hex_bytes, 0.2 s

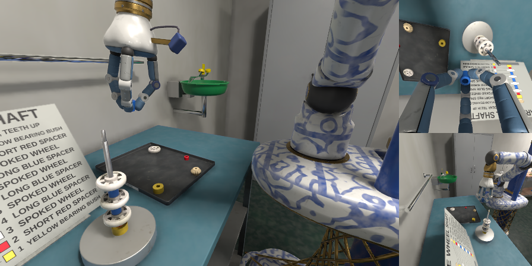R -133 69 359, -14 99 -3, -78 -13 -62, 11, tips 0 -14 146, 11 7 146, -12 7 146. Base. Camera 338, 0 34 94, 100 -1 0

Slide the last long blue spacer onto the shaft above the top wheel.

8FB99A73991A88F761FFF800800800800800800800800800800800800
